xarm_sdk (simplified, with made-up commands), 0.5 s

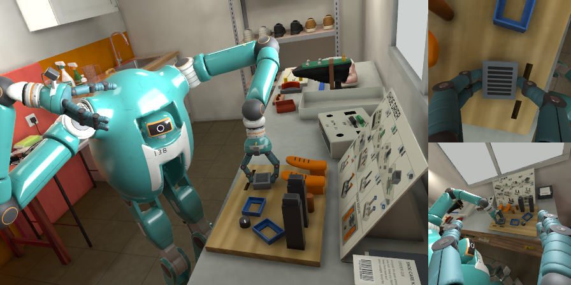R 295 -225 445, 54 76 -37, 68 -65 -34, 126, tips 0 -75 146, 12 74 147, -12 74 147. L 437 135 46, 12 -17 -98, -83 -55 0, 57, tips 0 37 145, 12 -36 147, -12 -36 146. Base. Camera 1030 -527 644, -69 57 -44, 70 69 -20
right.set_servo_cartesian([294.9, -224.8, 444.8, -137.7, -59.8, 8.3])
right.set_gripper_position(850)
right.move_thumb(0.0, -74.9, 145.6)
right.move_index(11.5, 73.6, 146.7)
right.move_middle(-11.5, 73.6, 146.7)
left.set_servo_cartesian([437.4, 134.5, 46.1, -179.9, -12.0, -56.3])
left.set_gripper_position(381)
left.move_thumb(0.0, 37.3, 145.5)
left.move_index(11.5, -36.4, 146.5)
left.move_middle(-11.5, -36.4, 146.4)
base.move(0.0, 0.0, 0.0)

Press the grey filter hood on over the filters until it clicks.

right.set_servo_cartesian([295.0, -224.5, 445.1, -137.7, -59.8, 8.3])
left.set_servo_cartesian([437.4, 134.5, 60.1, -179.9, -12.0, -56.3])
left.set_gripper_position(255)
left.move_thumb(0.0, 3.6, 134.9)
left.move_index(11.5, -10.1, 140.4)
left.move_middle(-11.5, -10.0, 140.3)
base.move(-0.2, -0.1, 0.0)
